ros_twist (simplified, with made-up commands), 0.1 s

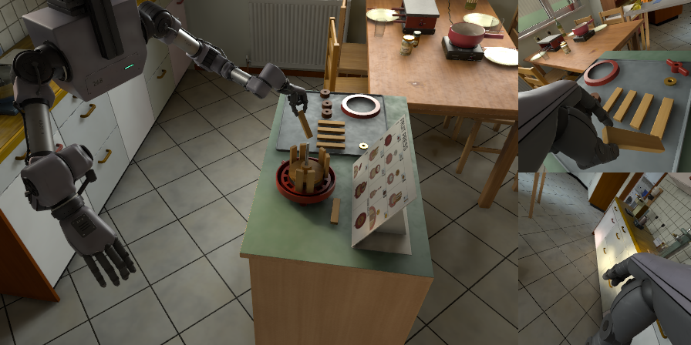R 592 -425 1182, 0 0 -100, 100 0 0, 96, tips 15 -12 123, 26 105 124, 5 106 125, -16 106 122, -40 102 103. L 420 577 951, 25 -4 -97, -12 -99 1, 12, tips 15 -26 125, 22 -63 127, 5 -44 71, -11 -41 64, -27 -38 57. Base. Camera 1206 -638 1929, -47 57 -67, 78 62 -3

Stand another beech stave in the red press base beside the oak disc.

right_twist: {linear: {x: 0.000, y: 0.000, z: 0.000}, angular: {x: 0.00, y: 0.00, z: 0.00}}
right_gripper: {position: 0.096}
right_thumb: {thumb_x: 0.000, thumb_y: 0.000, thumb_z: 0.000}
right_index: {index_x: 0.000, index_y: 0.000, index_z: 0.000}
right_middle: {middle_x: 0.000, middle_y: 0.000, middle_z: 0.000}
right_ring: {ring_x: 0.000, ring_y: 0.000, ring_z: 0.000}
right_little: {little_x: 0.000, little_y: 0.000, little_z: 0.000}
left_twist: {linear: {x: 0.000, y: 0.000, z: 0.000}, angular: {x: 0.00, y: 0.00, z: 0.00}}
left_gripper: {position: 0.000}
left_thumb: {thumb_x: 0.000, thumb_y: 0.000, thumb_z: 0.000}
left_index: {index_x: 0.000, index_y: 0.000, index_z: 0.000}
left_middle: {middle_x: 0.000, middle_y: 0.000, middle_z: 0.000}
left_ring: {ring_x: 0.000, ring_y: 0.000, ring_z: 0.000}
left_little: {little_x: 0.000, little_y: 0.000, little_z: 0.000}
cmd_vel: {linear: {x: 0.000, y: 0.000}, angular: {z: 0.00}}
